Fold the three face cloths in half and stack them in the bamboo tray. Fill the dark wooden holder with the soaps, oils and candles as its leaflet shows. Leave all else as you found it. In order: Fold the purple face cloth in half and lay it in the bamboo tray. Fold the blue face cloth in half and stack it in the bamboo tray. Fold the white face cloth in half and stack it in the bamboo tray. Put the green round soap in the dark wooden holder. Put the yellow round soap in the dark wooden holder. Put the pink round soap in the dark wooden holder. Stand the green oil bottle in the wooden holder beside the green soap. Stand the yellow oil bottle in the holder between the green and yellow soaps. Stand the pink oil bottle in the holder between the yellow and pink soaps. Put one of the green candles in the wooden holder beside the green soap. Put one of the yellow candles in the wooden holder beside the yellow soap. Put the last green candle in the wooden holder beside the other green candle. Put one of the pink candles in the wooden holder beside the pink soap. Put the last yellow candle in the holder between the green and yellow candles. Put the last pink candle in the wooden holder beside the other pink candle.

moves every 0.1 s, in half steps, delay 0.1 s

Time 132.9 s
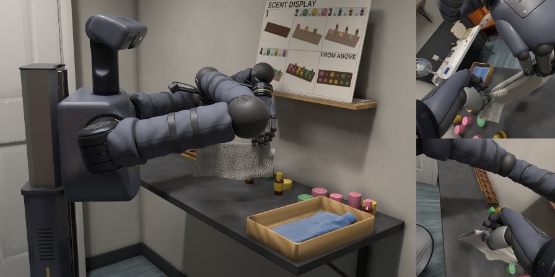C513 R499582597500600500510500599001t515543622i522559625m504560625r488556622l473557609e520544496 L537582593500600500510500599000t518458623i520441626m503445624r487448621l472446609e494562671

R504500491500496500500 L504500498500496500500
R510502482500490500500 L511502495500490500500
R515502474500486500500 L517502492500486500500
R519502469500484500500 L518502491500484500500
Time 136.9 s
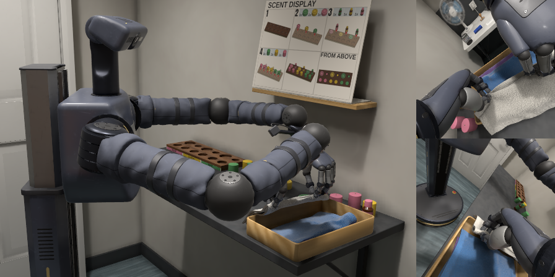C513 R544610532500600500442500581001t516543622i522559625m504559624r488556622l473557609e508577459 L576610555499600500442500581001t516458622i521441626m503444625r487448621l472446609e513568636

R513514480 L515512481
R513512480 L515512481
R513512480 L514512483
R513512480 L514512483
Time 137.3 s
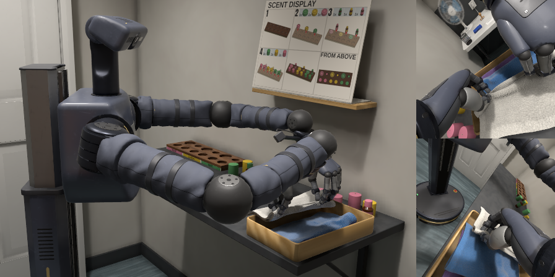C513 R547613528500600500442500581001t516543622i522559625m504559624r488556622l473557609e508578458 L579613551499600500441499581001t516458622i521441626m503444625r487448621l472446609e514569630

R512510482 L512510482
R512508482e498494496 L514508483
R514508483 L514508483
R514506483 L514508483
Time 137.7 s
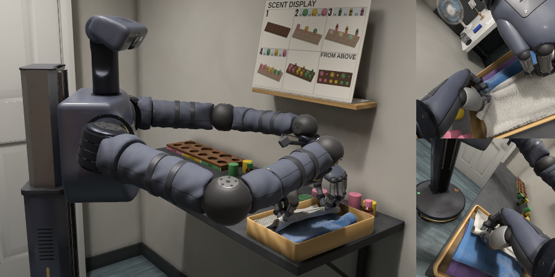C513 R550615524500600500442500581001t516543622i522559625m504559624r488556622l473557609e507577458 L582615547499600500441500581001t516458622i521441626m503444625r487448621l472446609e514570623

R512506482 L513506485
R512504482 L514504483
R512506482 L514504483
R512504482 L513504480
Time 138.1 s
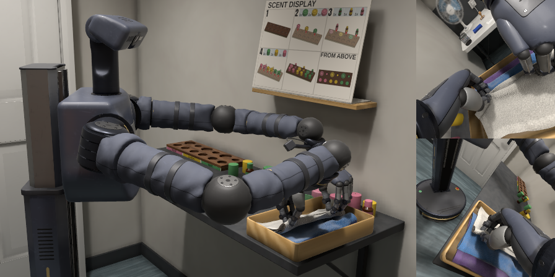C513 R553616520500600500442500581001t516543622i522559625m504559624r488556622l473557609e507578458 L584616543499600500441500581001t516458622i521441626m503444625r487448621l472446609e515571617

R512504482 L515504481
R512504482 L514504483
R511502483 L512504486
R509502487 L509504487
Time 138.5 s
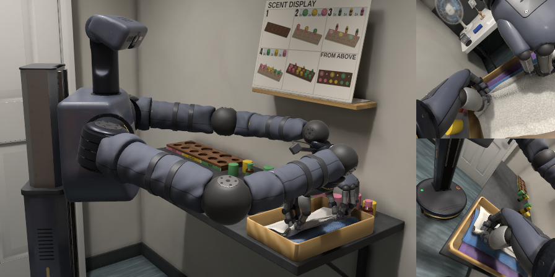C513 R555617516500600500442500581001t516543622i522559625m504559624r488556622l473557609e507578458 L587617539499600500441500581001t516458622i521441626m503444625r487448621l472446609e514571611

R507502490 L507502490
R504502493 L507500493
R502500497
hold
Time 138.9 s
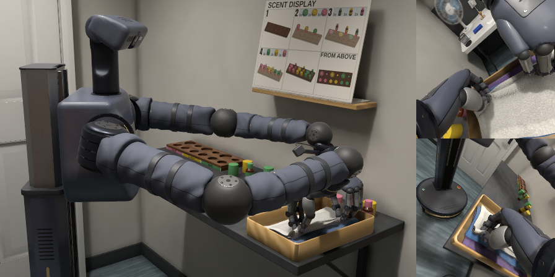C513 R557618514500600500442500581001t516543622i522559625m504559624r488556622l473557609e507578458 L589618536499600500441500581001t516458622i521441626m503444625r487448621l472446609e514571605

hold
Lt501486495i500512496
Lt500490497i500510497m501503499
Rt501512495i499491497 Lt500491497i500509497
R501498498t500508497i499492498m500498499 Lt499495498i499507497m501502499r500499500l500498500
Rt500506498i499494498 L500498500t499501500i499503499m500500499r500496500l500495500
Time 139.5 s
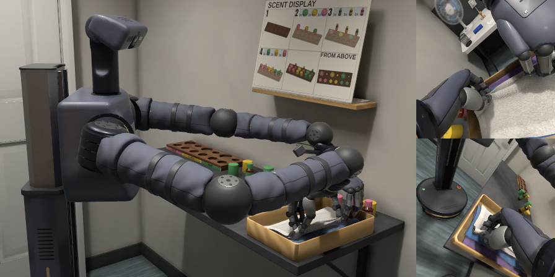C513 R557618514500600500442500581001t516543622i522559625m504559624r488556622l473557609e507577458 L589618537500600500441500581002t517459623i522441626m504443625r487448621l472446609e514571605

Rt500504499m500499500 Lt498506501i499501499m500498500r500494500l500494500
Rt500503499i499495499r500499499 Lt498508501i500498500m500496501r500492500l500493500
Rt500501500i499497499r500500499l500501500 Lt498508501m500496501
Rt500495501i500499500m501500500r500503500l500504500 Lt499504500
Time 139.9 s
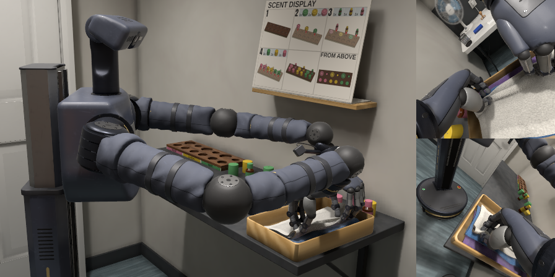C513 R557618514500600500442500581002t515542623i521559625m503560625r488555621l473557609e507577458 L589618537500600500441500581011t515466624i521440625m504440625r487440621l472438609e514571605

Rt500492502i500501500m501501501r500506500l500506500 Lt500501500m500499500
Rt500492502i500502500
Rt500494501
Rt500495500i500503500m500502500r500503500l500503500 Lt500502500i500498500m500498500r500498500l501498500
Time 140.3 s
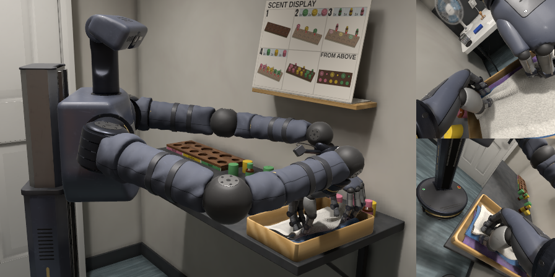C513 R557618514500600500442500581011t515534625i521560625m504560626r488561621l473562609e507577458 L589618537500600500441500581013t515468624i521439626m504439626r487439621l472437609e514571605

R500498500t500497500 L498498499
hold
L500498500l500499500
Rt500498500i500502500m500503500r500502500l500502500 Lt500502500i500498500m500498500r500498500l500497500
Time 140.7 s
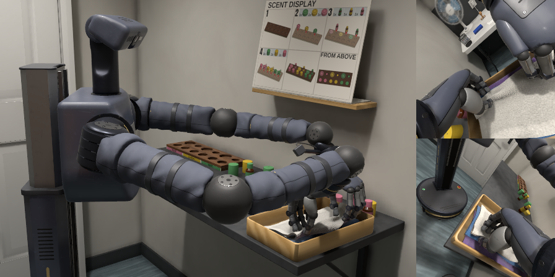C513 R557617514500600500442500581017t515531625i521563625m504562626r488563622l473565609e507577458 L589617536500600500441500581017t515469624i521437626m504437626r487437621l473435609e514571605

R500498500
R500496500t500498500i500503500m500503500r500503500l500503500 L500498500t500503500i500497500m500497500r500497500l500497500
R500494500 L501494498
R500492500t500498500i500502500m500502500r500502500l500502500 L501492498i500498500m500498500r500498500l500498500
R501490498 L499490497
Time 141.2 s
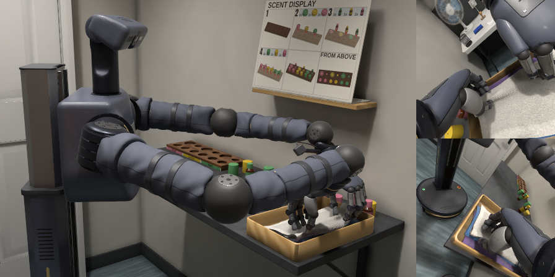C513 R558617513500600500442500581022t515529625i521566625m504566626r488566622l473568609e508577458 L589617536500600500441500581023t515472624i521435626m504434626r487434621l473432609e514570604

R501488498t500498500i500502500m500502500r500502500l500502500 L499486497t500502500i500498500m500498500r500498500l500498500
R501484498 L502484497
R501482498t500498500i500502500r500502500l500502500 L502482497t500502500i500498500r500498500l500498500
R501480498m500501500 L501482498m500499500l500499500
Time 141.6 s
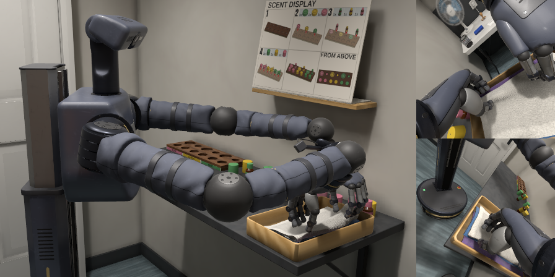C513 R558614513500600500442500581026t515527625i521567625m504568626r488568622l472570609e508576459 L589614535500600500441500581026t515474624i521433626m504432626r487432622l473430609e514568603

R500480500t500496500i500503500m500503500r500503500l500503500 L499480502t500504500i500496500m500496500r500496500l500496500
R497480505t500496500i500504500m500504500r500504500l500504500 L497478505
R492478509i500503500r500503500 L493476510t500504500
R487474515t500494500i500505500m500506500r500505500l500506500 L488474518t501506500i500495500m500495500r500495500l500495500
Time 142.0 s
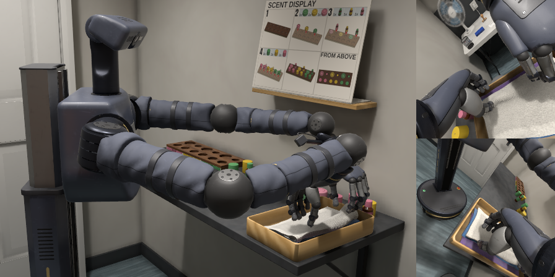C513 R557609513500600500442500581033t515523625i521571625m504571626r488572622l472573609e508574459 L589609536500600500441500581033t514477624i521429626m504429626r487428622l473426609e514566605

R483470522t500497500i500503500m500503500r500503500l500503500e501484498 L482472524t501504500i500497500m500497500r500497500l500497500e504478551
R482470526t500493500i500507500m500507500r500507500l500507500 L480472525t500507501i500493500m500493500r500493500l500493500e501474552
R480474525t500497500i500503500m500502500r500503500l500502500 L480472525t500503501i500497500m500497500r500497500l500497500
R484480520t501492500i500508500m500508500r500508500l500507500 L484480520t500507500i500492500m500492500r500493500l500492500
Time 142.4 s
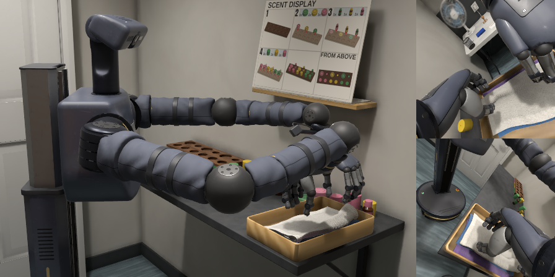C513 R554603518500600500442500581044t514518625i521577625m504577626r487577622l472579609e508571459 L585603541500600500441500581045t515483625i521423626m504423626r487423622l473421610e515562616

R488484514l500505500 L490486515
R494492508 L494492508
Rt500498500 L498496503t500502500
R500500500
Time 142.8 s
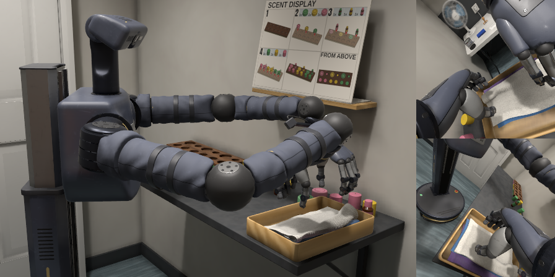C513 R552600521500600500442500581057t515511625i521583625m504583626r487583622l472585609e509571459 L584601544500600500441500581057t515488624i521417626m504417626r487417622l472414609e515561620

hold
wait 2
L499504502t500498500i500501500m500501500r500503500l500504500
L499508504t500492499i500504499m500502499r500505500l500506500
L498510506t500495500i500505500m500505500l500504500
